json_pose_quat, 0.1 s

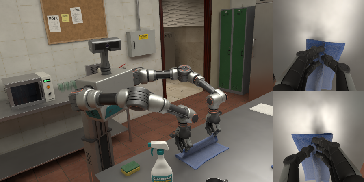R 544 55 80, -1 0 -100, -94 34 1, 3, tips 0 -21 143, 23 -8 142, 0 0 146, -23 -7 143. L 638 315 78, 0 0 -100, 94 -34 0, 2, tips 0 15 144, 23 6 143, 0 -5 148, -23 5 144. Base. Camera 1024 -1034 821, -56 77 -30, 82 56 -8
{"right": {"position": [0.544, 0.055, 0.080], "rotation": [0.002, 0.575, -0.818, -0.002], "gripper": 0.003, "thumb": [0.000, -0.021, 0.143], "index": [0.023, -0.008, 0.142], "middle": [0.000, 0.000, 0.146], "ring": [-0.023, -0.007, 0.143]}, "left": {"position": [0.638, 0.315, 0.078], "rotation": [0.002, -0.818, -0.575, 0.001], "gripper": 0.002, "thumb": [0.000, 0.015, 0.144], "index": [0.023, 0.006, 0.143], "middle": [0.000, -0.005, 0.148], "ring": [-0.023, 0.005, 0.144]}, "base": [0.000, 0.000, 0.000]}

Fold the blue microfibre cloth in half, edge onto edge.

{"right": {"position": [0.567, 0.047, 0.056], "rotation": [-0.001, 0.577, -0.816, 0.001], "gripper": 0.000, "thumb": [0.000, -0.010, 0.139], "index": [0.023, -0.008, 0.143], "middle": [0.000, -0.008, 0.142], "ring": [-0.023, -0.009, 0.142]}, "left": {"position": [0.660, 0.308, 0.055], "rotation": [-0.002, -0.816, -0.579, 0.000], "gripper": 0.000, "thumb": [0.000, 0.000, 0.137], "index": [0.023, 0.007, 0.142], "middle": [0.000, 0.008, 0.142], "ring": [-0.023, 0.007, 0.143]}}
